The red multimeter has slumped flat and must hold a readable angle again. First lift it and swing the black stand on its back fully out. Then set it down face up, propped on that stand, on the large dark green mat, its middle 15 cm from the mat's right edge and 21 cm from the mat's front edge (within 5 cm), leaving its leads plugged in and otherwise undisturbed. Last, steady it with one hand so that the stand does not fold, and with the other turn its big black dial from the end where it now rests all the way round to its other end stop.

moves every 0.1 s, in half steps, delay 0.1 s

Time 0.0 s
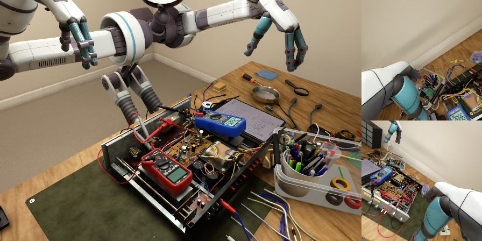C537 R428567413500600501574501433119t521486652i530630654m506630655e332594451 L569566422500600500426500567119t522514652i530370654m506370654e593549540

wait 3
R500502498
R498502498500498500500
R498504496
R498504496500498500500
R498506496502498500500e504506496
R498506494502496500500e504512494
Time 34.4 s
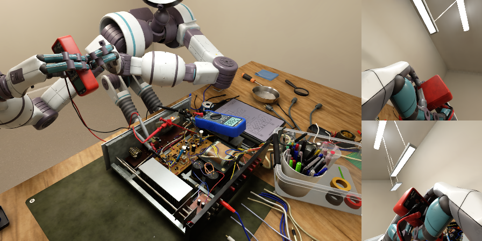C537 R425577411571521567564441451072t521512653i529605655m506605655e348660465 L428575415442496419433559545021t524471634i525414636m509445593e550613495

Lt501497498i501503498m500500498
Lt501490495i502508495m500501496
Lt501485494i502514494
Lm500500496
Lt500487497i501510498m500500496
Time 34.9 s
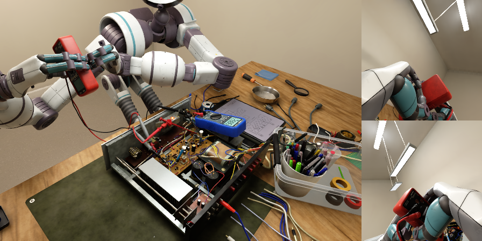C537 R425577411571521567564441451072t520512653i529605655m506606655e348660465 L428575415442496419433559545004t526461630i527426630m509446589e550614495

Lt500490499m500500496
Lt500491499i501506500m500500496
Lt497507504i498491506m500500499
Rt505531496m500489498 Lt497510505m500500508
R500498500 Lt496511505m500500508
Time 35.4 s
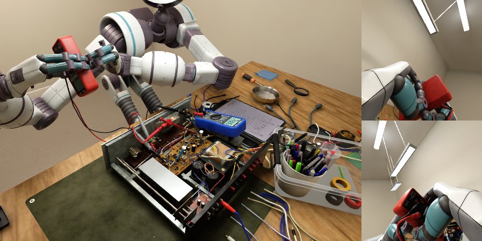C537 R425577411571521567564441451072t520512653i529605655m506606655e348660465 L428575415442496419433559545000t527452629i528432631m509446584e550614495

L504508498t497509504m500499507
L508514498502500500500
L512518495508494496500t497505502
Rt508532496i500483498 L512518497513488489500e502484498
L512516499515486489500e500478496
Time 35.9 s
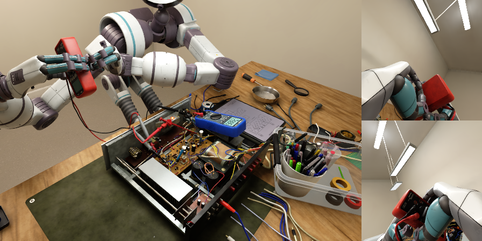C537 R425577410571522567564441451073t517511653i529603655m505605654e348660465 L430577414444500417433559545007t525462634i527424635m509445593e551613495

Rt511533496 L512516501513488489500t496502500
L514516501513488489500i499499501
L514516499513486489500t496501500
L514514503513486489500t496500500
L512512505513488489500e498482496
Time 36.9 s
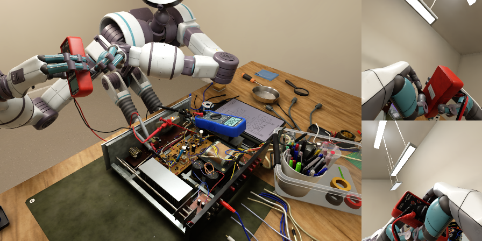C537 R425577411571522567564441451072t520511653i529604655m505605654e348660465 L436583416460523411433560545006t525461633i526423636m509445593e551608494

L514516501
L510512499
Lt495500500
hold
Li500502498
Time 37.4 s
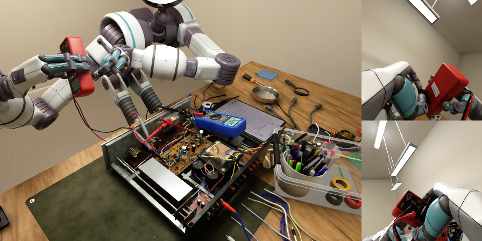C537 R426577411571522567564441451073t520511653i529604655m505605654e348660465 L438585416460523411433559545006t525460633i526423636m509445593e552609495

L504500506t495502500i500499498
L505492514t495507500i500495498e506486502
L509486524500498498500t494512500i499491498
L526490531t494514499i498486499
L540500536t494519499i498488501e541502522
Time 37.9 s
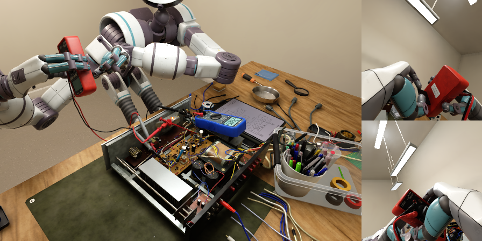C537 R426577411571521568564441452072t524511653i529604655m506604654e348660465 L439583419461523411433560545016t525467634i526416634m509445593e554608495

Rt499532495i501481498 L550506537t492521504i498491506e550500527
R492500492498500500500 L548504531500502498500t493517512i497492512e554498529
R498520502490498503500 L528504506502504494500t500508516i497491516
R496540504482494503500 L513506485503506490500t503502514i498490514
R492558504472492506500 L509508475503506486500t504502508i500493507
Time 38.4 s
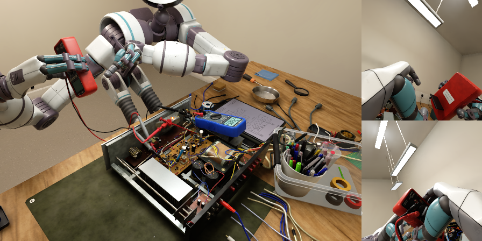C537 R425580411570525567565439454072t522511653i530604655m506604654e349661465 L448584424460525412435561546049t519491648i521398650m509445593e564607501

R492572504466490508500t504532496i500481498m500490499 L512510471503506486500t502504504i500496503e523474513
R492576506464488508500 L516510467505508484500t503503501e529466516
R492576506464488508500 L516510465505508482500t503500500i500499500e529464516
R492576508462488508500 L516512463505508480500t499499500e527464517
R490576507462488508500 L516514461505510480500t498499500e525464517
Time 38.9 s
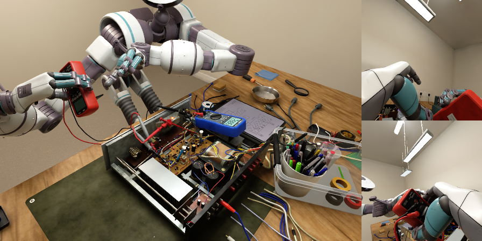C537 R423598412563545563571433478072t523511653i529604655m506604654e352665465 L451587417459533415447567551055t523493653i521392655m509445593e569601504

R490576507464488508500 L518512461505510480500e523462517
R490574505464488508500 L518512461507508480500e521462515
R490568501462488508500t504532496e504506502 L516510463507508480500e517460513
R489562491462488508500e482484503 L514512463505510480500e515460511
R489550477464488508500e458456500 L518512463505510480500e513460511
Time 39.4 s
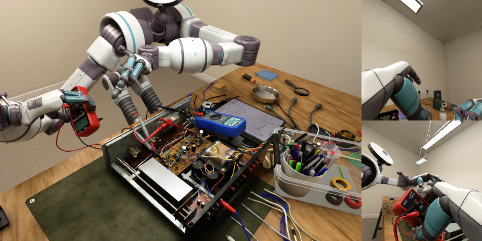C537 R419621413553570548575435511072t524511653i529604655m506604654e353668467 L456591406461546421466573559054t522493653i521392655m509445593e575589508

R488540465464488508500e446434493 L518512465505508482500e511460511
R487530451462488508500e461436478 L518514467507508482500
R485524441462488508500e484448465 L518516467507508480500
R484518433464488508500 L520514467505508480500
R488516431464490508500 L522516469505508480500e506486508
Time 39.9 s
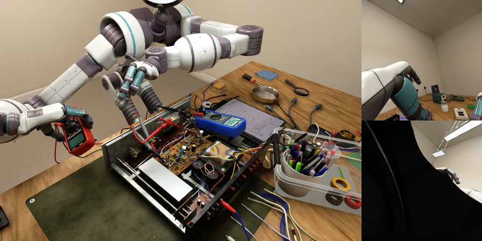C537 R416632400544585528576448539072t525511653i529604655m506603654e346654460 L461596396464557426484574565054t522493653i521392655m509445593e577578511

R494516430462490508500 L523516473505510480500e508498508
R502518432462488508500 L523516475505510480500e504490506
R514518433462488506500 L523518475505508480500e504488506
R528518432464488506500 L523518475507508482500e504498504
R546518433464486506500 L523520477507508482500e504498504
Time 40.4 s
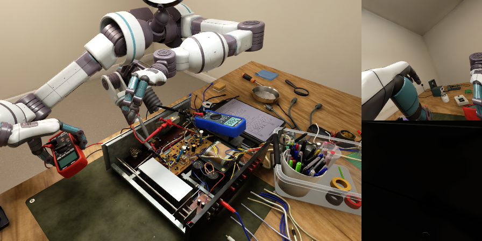C537 R416638381538592503573468561072t526511653i530604655m506603654e349645450 L467601389470567432503572569054t522493653i521392655m509445593e578576512

R561518437464486506500 L527520479505508480500e504498504
R571518440466486506500 L525518481505508480500e502492504
R573518444468486504500 L525522483505508480500e500490502
R575516448472486504500 L525520481505508480500e498484502
R574516456478488501500 L525524481507510480500e498484502
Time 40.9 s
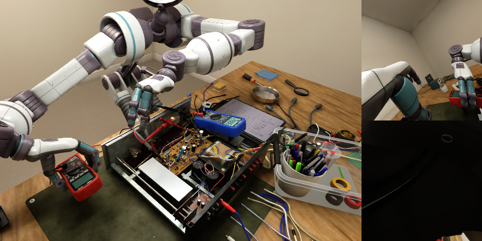C537 R431644365535592483565489575072t526511653i529604655m506603654e352636441 L473606384478574437519567572054t522493653i521392655m509445593e578575513

R572508464484490501500 L527518481505510482500e496482500
R569506474492490498500 L525524483505508482500e494478500
R567500480496492498500 L525520483505508480500e490476497
R563500483498492498500 L523516483505508480500e486470495
R559510487500492498500e536494470 L523524487507506484500e486472497
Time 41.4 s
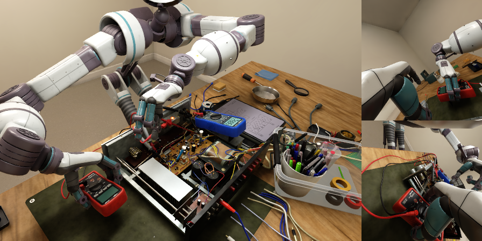C537 R450648355536590477556499583072t526511653i530604655m506603654e359622430 L481613379488581443539557572054t522493653i521392655m509445593e576569512

R549506487498494498500e537508476 L521512485503506486500e486466495
R528522498500496498500e520518491 L515516489503506488500e488474495
R504522504 L512508491503504490500e486474497
R490524509 L506504496e492486498
R489518511 L502500500500500498500
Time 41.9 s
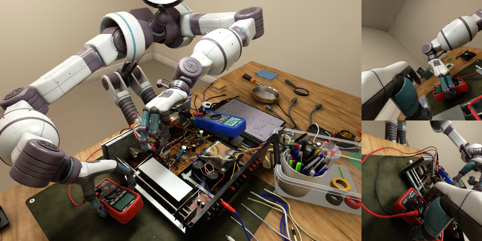C537 R457653354537590478552499585072t526511653i530604655m506603654e363624428 L486617376495584446548549572054t522493653i521392655m509445593e573563511

R490510509
R494504506
R496500504
hold
hold
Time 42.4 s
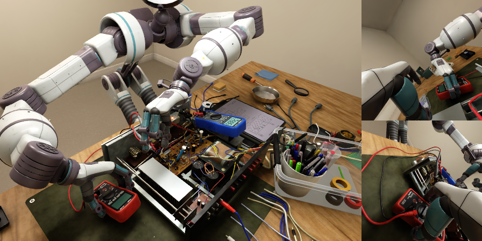C537 R455655355538590478553499585072t525511653i530604655m506603654e361625429 L486617376495584446548550572054t522493653i521392655m509445593e573563511

hold
R500486500
R504472500
R518452497500504500500
R534438496500510500500
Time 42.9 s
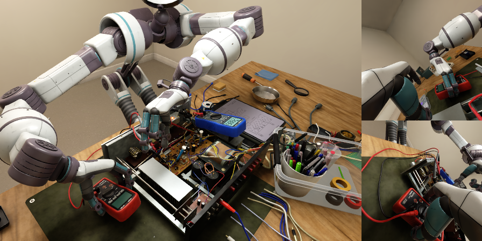C537 R456652355538590478553499585072t526511653i530604655m506603654e361624429 L486617376495584446548550572054t522493653i521392655m509445593e573563511

R542428494500512500500
R538434496500510500500
R502468502500500500500e500482496
R462508510500490500500
R443536511500484498500
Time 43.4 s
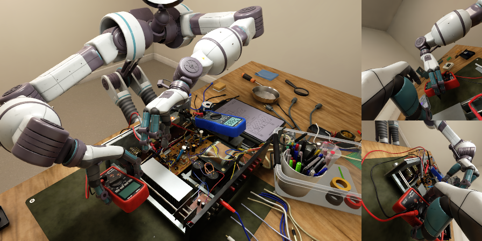C537 R461639354536590476557499582072t526511653i530604655m506603654e365620425 L486617376495584446548550572054t522493653i521392655m509445593e573563511

R454548508500484498500 L498498500
R486552499500488500500
R512548491500492502500 L500500500
R514540493
R502530502e500506502
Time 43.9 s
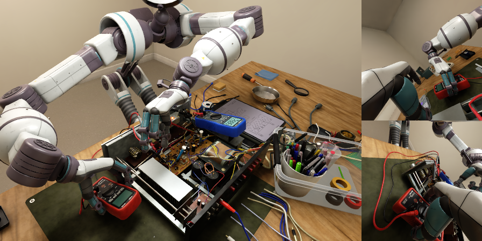C537 R456653354539590480548499588072t526511653i530604655m506603654e363624427 L486617376495584446548550572054t522493653i521392655m509445593e573563511

R492516506e490498507
R492504506t499532495i499481498e488494507 L500498502
R496502504
hold
hold
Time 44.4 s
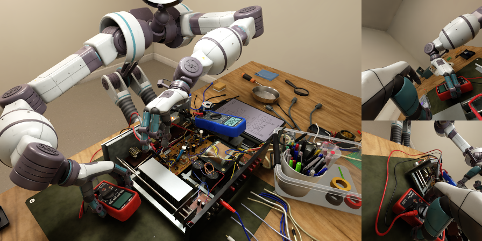C537 R455655355539590479548499588072t525511653i529604655m506604654e361623428 L486617376495584446548550572054t522493653i521392655m509445593e573563511

hold
R500502500t501524498i500485499m500493500 L500500500t500502500i500498500
Rt500508500i500495500m500498500 Lt500506500i500495500
Rt500499500i500501500m500501500 Lt500509500i500491500
Lt500510500i500490500
Ri500501500
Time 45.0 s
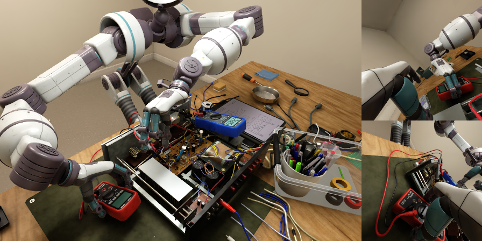C537 R455655355539590480548499588076t525509653i529606655m506605654e362623428 L486617376495584446548550572067t521501654i521382655m509445593e573563511

Rt499500500m500501500
Rt500498500i500503500m500503500
Rt499493500i500507500m500507500
Rt497491500i501508500m500508500
Rt497495500i501504500m500505500
Rt498499500i501500500
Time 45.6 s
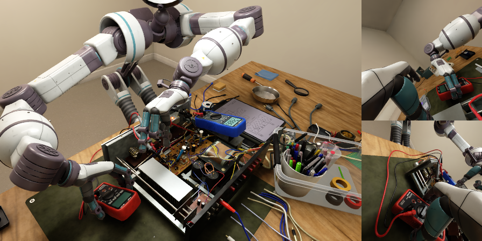C537 R455655355539590480548499588091t523502654i529614655m506613654e362623428 L486617376495584446548550572072t521505653i521379655m509445593e573563511

hold
Rt499501500 L498500498
L489506491e493514490
R500498502 L479512481502500500500e487536479
R494488502 L468520468e478560467
R490474507 L460528460504498500500e468572460
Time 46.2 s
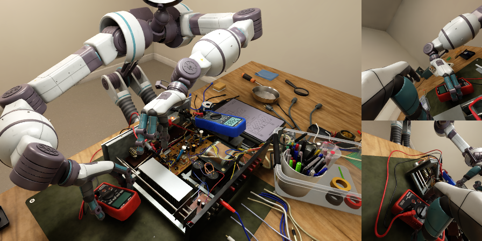C537 R455655356539590480548499588091t521502653i530613655m506613654e361623428 L483618373495584447548549573072t521505653i521379655m509445593e570570507

R484454509 L456526456e460578456
R481446513498498500500 L454526458502498498500e456576460
R479448511494488502500 L458526460502498498500e450560461
R478458507490476507500 L462528460502498500500e452554469
R482472503486468509500 L470534462e456558472
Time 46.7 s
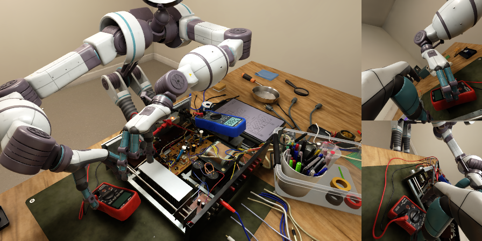C537 R451643358539590479543502590091t521502653i530613655m506613654e358615428 L472626362497586450548546575072t521505653i521379655m509445593e558586497

R486482501484466509500 L480536465500498500500e461548476
R486490501484466509500 L488538471e469536484
R486488499485468511500e507478490 L493536474e473526487
R488488499486472509500e502470494 L497530480e482520493
R492492500488480507500 L499524488e490516497
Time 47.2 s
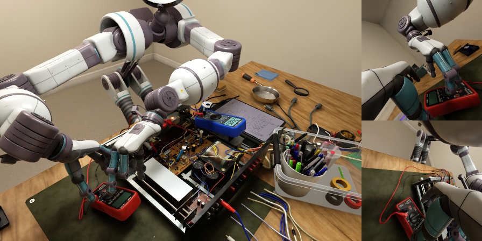C537 R447639358538590478516516597091t521502653i530613655m506613654e360610426 L468634355497587450547545576072t521505653i521379655m509445593e551593493

R496496502494488504500 L502512494
hold
R500500500500500500500
R500502500
hold
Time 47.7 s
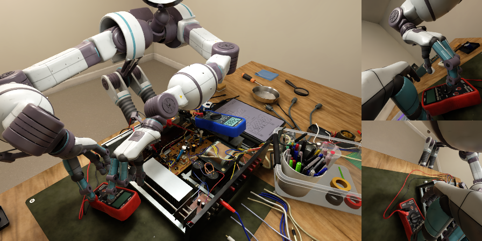C537 R446638358538590478506522597091t521502653i530613655m506613654e360607426 L468638353497586450547546576072t521505653i521379655m509445593e549596492

Rt500501500i500499500m500498500 L500502500t500499500i500502500
R500500500498494502500t500504500i500495500m500495500 L500510496
R500500500494488502500t500508500i500492500m500491500 L498518492t500492501i500509501m500500498e490524495
Rt500510500i500490500m500490500 L497526486502500500500t500498500i500501500m499500500e484540495
R500500500498496502500t500511500i500490500m500489500 L497532484502502500500t500496501i500505501m500500499e480536493
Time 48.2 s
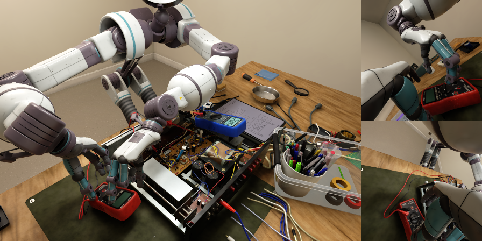C537 R446638358538590477500524597079t521508653i530607655m506607654e361608425 L468640352497587450547545576065t522500654i521385655m509445592e547600492

Rt500510500i500489500m500489500 L497532484t500502499i500496499m500500501
Rt500510500i500489500m500489500 L499528486t500502499
Rt500509500i500489500m500489500 L499522488
Rt500509500i500489500m500489500 L500514492i500499500
Rt500510500i500489500m500489500 L500508496
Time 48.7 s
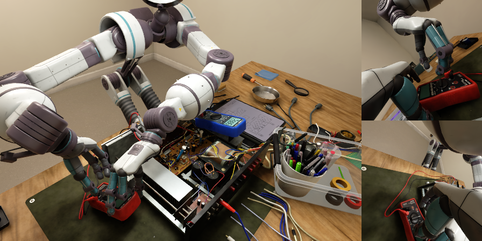C537 R446638358538590477499525597046t522523654i530590655m506589654e361608425 L467647348496587451548545576068t522502653i521382654m509445593e543604490

Rt500510500i500494500m500495500
Rt500510500i500495500m500495500
Rt500506498i500494498m500497499 L500500500
Rt500500499i500498500m500499500 Lt500499500
R500500500496494502500t500501500m500499500e500492498 Lt500495500i500504500
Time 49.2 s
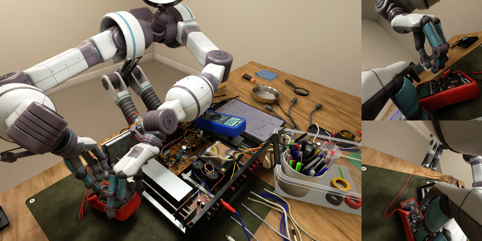C537 R446638358538590477499525597022t522536653i530578654m506579654e361608425 L467648348496587451548545576068t522502653i521382655m509445593e543605490

R500500500492482504500t500507499i500497500m500498500e502490498 Lt500492500i500508500
R500500500488474507500t500499500i500501500m500500501 Lt500490500i500510500
R500500502486472509500t500499500i500501500m500501500 Lt499494500i500505500
R500502502484472509500t499498501m500501500e504492496 Lt499501500i500505500
R498498500484472509500t500500501e498480498 Lt501493500i501507500m500500499
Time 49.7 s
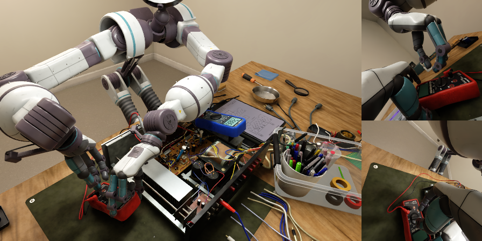C537 R445638358538590477480532592023t522536653i530579655m506579654e362607424 L467648348496587451548545576056t521494653i521390654m509445593e543605490

R498498500486472507500 Lt502480500i502518500m500500496
R500500502486470507500 Lt502468498i503527498
R498502500488474507500 Lt502468498i503530498m500500496
R498500500490480507500 Lt502468497i503531497m500500496
R498500500494488504500 Lt502469497i502530497m500500496
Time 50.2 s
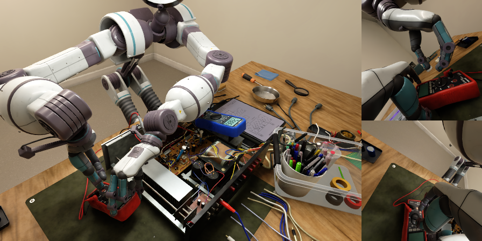C537 R445638358538589476456541580022t521536653i530579655m506579654e362605424 L468648348496587451548545576053t521492653i522393655m509445588e543605490

Lt502470497m500500496
R500500500 Lt502471497i503529497m500500496
Lt502472498m500500496
Rt500501500 Lt502474498i503527498m500500496
R502506498t500502500i500499500 Li502526498
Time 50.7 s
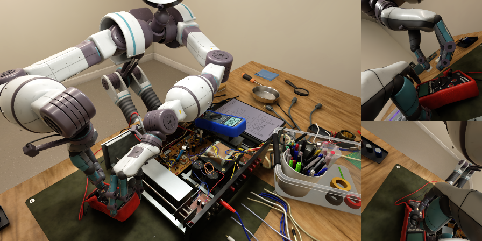C537 R445638358538589475452542577022t521536653i530579655m506579654e362605424 L468648348496587451548545576052t522492653i521392655m509445582e543605490

R504514496t500506499i500497500m500499500 Lt501475498m500499498
R508524494t500501500i500498500
R512530491500502500500t500503500 Li502525498
R512532491t500499500m500499500
R510528493t500499500m500499500
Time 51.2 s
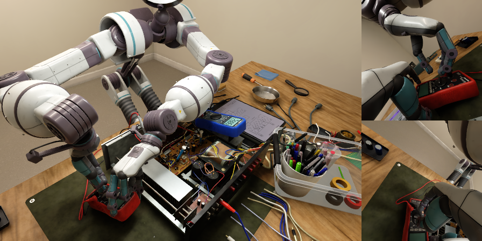C537 R447643357538589475453542578017t522540653i530577655m506578654e364609423 L467648348496587451548545576053t522492653i521393655m509444579e543605490

R506522496
R504516498
R504510498
hold
Lt501476499i503524499
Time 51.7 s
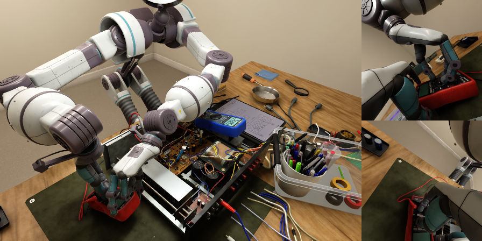C537 R448647356538589475453542578017t521539653i530576654m506578654e365610423 L467648348496587451548545576053t522492653i521393655m509444579e543605490

Ri500502500
Ri500501500
Rt500504500i500497500m500497500 Lt501474498i503526498
Rt500505500m500495500 Lt501472497i503528497
Lt501471497i503529497
Rt500504500i500496500m500495500
Rt500504500m500495500 Lt501473498i503528498
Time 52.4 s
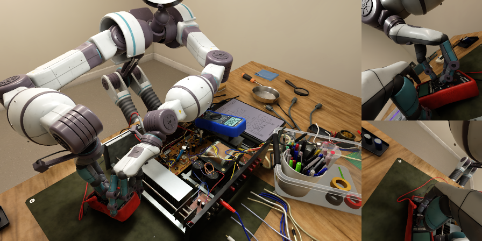C537 R448647356537589475453541578009t522544653i530573654m506573654e365610422 L468648348496587451547545576053t522492653i521393655m509444579e543605490

Rt500504500i500496500m500499500 Lt501474498i503527498
Rt500504500i500496501m500501500 Lt501475498i502526498
Rt500499500i500497501 Lt502479498i502520497
Ri500495500 Lt502485499i501515498m500500499
Rt500507498i500497498m500498499 Lt501489500i500511499
